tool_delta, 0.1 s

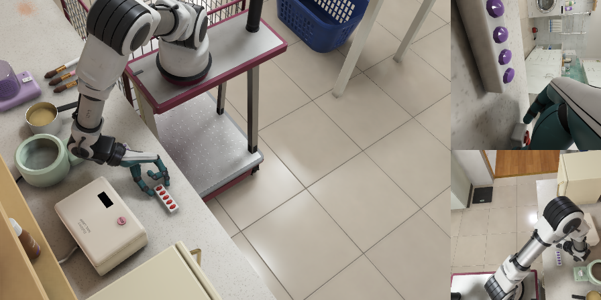R -117 1103 580, 47 63 -62, 79 0 61, 22, tips 15 21 124, 16 73 125, 6 44 75, -10 40 66. Camera 1121, 5 84 54, 100 -6 0

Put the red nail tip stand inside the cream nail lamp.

R500500500500500500494t500504500i500495500m500500500r500500500
